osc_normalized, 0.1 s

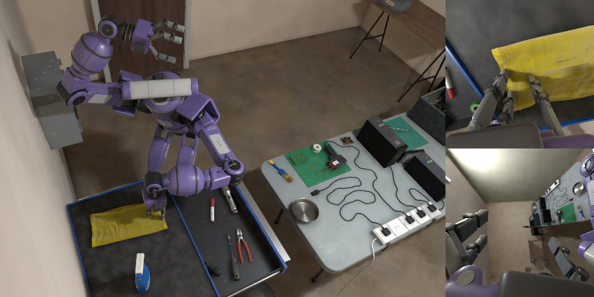R 242 142 805, -23 95 -22, -18 -26 -95, 128. L 554 162 135, 0 0 -100, 59 -80 0, 39. Camera 1260 531 1555, -64 -11 -76, -29 95 11

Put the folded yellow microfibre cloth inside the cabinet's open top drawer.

[0.000, 0.000, 0.000, 0.000, 0.000, 0.000, -1.00, 0.005, -0.007, -0.003, 0.000, 0.000, 0.000, 0.55]
